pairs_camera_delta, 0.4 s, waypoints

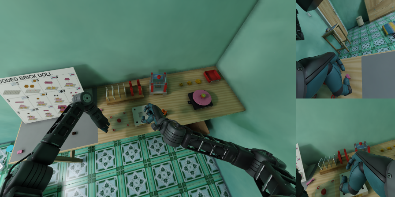R -27 84 639, -73 20 66, 21 -85 49, 13, tips 18 27 106, 18 67 108, 7 43 74, -10 40 66. L -275 175 745, 0 50 87, -70 -62 35, 14, tips 17 -26 106, 17 -68 108, 7 -43 74, -10 -40 66. Base. Head -13 60. Camera 1515, 0 -50 -87

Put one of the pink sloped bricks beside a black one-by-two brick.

R: position x=+0 y=+0 z=+0 grip=+1 thumb thumb_x=+0 thumb_y=-1 thumb_z=+0 middle middle_x=+0 middle_y=+0 middle_z=+0 ring ring_x=+0 ring_y=+0 ring_z=+0 | L: position x=+6 y=+13 z=+24 rotation rx=-0.5 ry=+0.2 rz=+0.4 grip=+1 thumb thumb_x=+0 thumb_y=+0 thumb_z=+0 index index_x=+0 index_y=+0 index_z=+0 middle middle_x=+0 middle_y=+0 middle_z=-1 ring ring_x=+0 ring_y=+0 ring_z=+0 | base forward=+0 left=+0 turn_left=+0.0
